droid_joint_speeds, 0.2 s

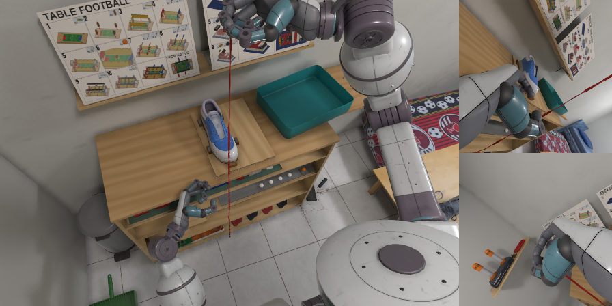R joints 127 23 -33 107 79 -68 106, 602 109 1514, -18 97 -17, 98 18 0, 0, tips 24 50 133, 29 64 135, 9 56 78. L joints 31 15 14 122 88 -63 35, 609 160 869, 0 -100 -4, -100 0 0, 21, tips 24 -29 133, 25 -87 135, 9 -54 93. Torso joints 315. Base. Camera 176 271 1826, 51 -20 -84, -37 -93 0

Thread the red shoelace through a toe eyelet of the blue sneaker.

[0.00, 0.00, 0.00, 0.00, 0.00, 0.00, 0.00, 1.00, 0.000, 0.000, 0.000, 0.000, 0.000, 0.000, 0.000, 0.000, 0.000, 0.00, 0.00, 0.00, 0.00, 0.00, 0.00, 0.00, 0.82, 0.000, 0.000, 0.000, 0.000, 0.000, 0.000, 0.000, 0.000, 0.000, 0.000, 0.000, 0.000, 0.00]
